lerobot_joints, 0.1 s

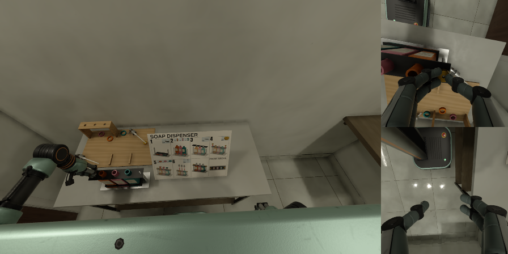R joints -58 31 134 17 -72 22, 128 -303 958, 0 0 -100, 100 0 0, 59, tips 0 -39 145, 12 38 146, -12 38 146. L joints -14 49 97 47 -82 -77, 358 474 970, 0 1 -100, -12 99 2, 6, tips 0 9 142, 12 -13 145, -12 -14 146. Torso joints 935. Base. Camera 121 -3 1685, 56 -3 -83, -5 -100 0
{"right_j1.pos": -58.0, "right_j2.pos": 31.4, "right_j3.pos": 133.7, "right_j4.pos": 16.6, "right_j5.pos": -72.4, "right_j6.pos": 22.2, "right_grip.pos": 47, "right_thumb_x.pos": 0.0, "right_thumb_y.pos": -38.7, "right_thumb_z.pos": 145.4, "right_index_x.pos": 11.5, "right_index_y.pos": 37.9, "right_index_z.pos": 146.4, "right_middle_x.pos": -11.5, "right_middle_y.pos": 37.9, "right_middle_z.pos": 146.4, "left_j1.pos": -13.7, "left_j2.pos": 48.8, "left_j3.pos": 97.4, "left_j4.pos": 46.9, "left_j5.pos": -81.6, "left_j6.pos": -77.1, "left_grip.pos": 5, "left_thumb_x.pos": 0.0, "left_thumb_y.pos": 9.5, "left_thumb_z.pos": 142.3, "left_index_x.pos": 11.5, "left_index_y.pos": -13.1, "left_index_z.pos": 145.2, "left_middle_x.pos": -11.5, "left_middle_y.pos": -13.9, "left_middle_z.pos": 145.6, "t1.pos": 935.0, "forward.pos": 0.0, "left.pos": 0.0, "turn_left.pos": 0.0}

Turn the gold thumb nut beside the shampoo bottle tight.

{"right_j1.pos": -58.0, "right_j2.pos": 31.3, "right_j3.pos": 133.7, "right_j4.pos": 16.6, "right_j5.pos": -72.5, "right_j6.pos": 22.2, "right_grip.pos": 48, "right_thumb_x.pos": 0.0, "right_thumb_y.pos": -39.0, "right_thumb_z.pos": 145.4, "right_index_x.pos": 11.5, "right_index_y.pos": 39.0, "right_index_z.pos": 146.6, "right_middle_x.pos": -11.5, "right_middle_y.pos": 39.0, "right_middle_z.pos": 146.6, "left_j1.pos": -13.6, "left_j2.pos": 48.9, "left_j3.pos": 97.4, "left_j4.pos": 47.0, "left_j5.pos": -81.6, "left_j6.pos": -77.3, "left_grip.pos": 0, "left_thumb_x.pos": 0.0, "left_thumb_y.pos": 2.5, "left_thumb_z.pos": 138.4, "left_index_x.pos": 11.5, "left_index_y.pos": -6.1, "left_index_z.pos": 142.2, "left_middle_x.pos": -11.5, "left_middle_y.pos": -4.9, "left_middle_z.pos": 141.6, "t1.pos": 935.1, "forward.pos": 0.0, "left.pos": 0.0, "turn_left.pos": 0.0}
